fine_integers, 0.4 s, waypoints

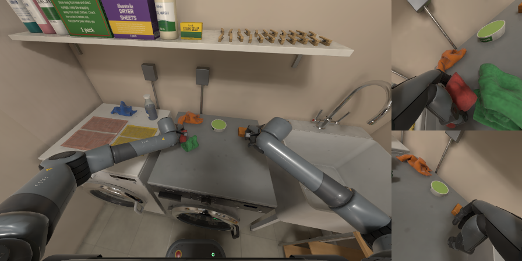R 559 -273 958, 1 1 -100, 100 -8 0, 28, tips 17 24 124, 26 69 125, 6 69 125, -15 69 121. L 663 100 867, 0 0 -100, -98 18 0, 64, tips 17 -14 124, 28 -92 127, 6 -98 125, -17 -96 121. Base. Head 0 46. Camera 130 0 1477, 70 0 -72, 0 -100 0
55917,-27341,95800,-23006,-21326,-182,2843,1709,2414,12354,2551,6885,12484,560,6931,12462,-1458,6922,12073,66309,9981,86667,20151,-24077,-64,6403,1682,-1410,12448,2760,-9165,12681,560,-9761,12487,-1698,-9592,12135,0,0,0,11,7985

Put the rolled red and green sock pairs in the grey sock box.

55962,-27299,95771,-23005,-21325,-174,2906,1721,2424,12355,2539,6867,12480,560,6876,12480,-1506,6962,12138,66411,10009,86362,20154,-24072,-71,4339,1724,-2550,12194,2639,-8117,12501,560,-8641,12377,-1567,-8544,12134,-2,1,-1,9,7986
